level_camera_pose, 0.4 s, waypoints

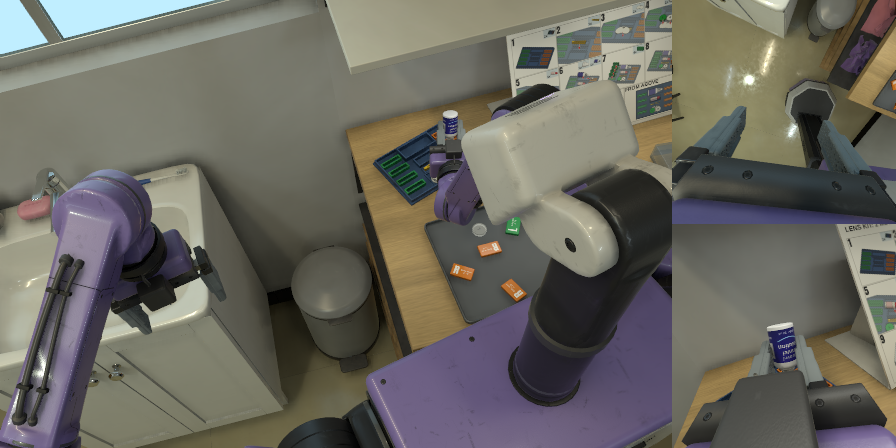R 126 899 851, 6 3 100, 100 0 -6, 31. L -295 623 321, 0 100 0, 92 0 40, 94. Base. Camera 1827, -12 82 56, 99 14 0
R531725463506503600600500494031 L426656330500600500592500540094 B500500500

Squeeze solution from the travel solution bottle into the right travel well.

R531725463506503600600500494001
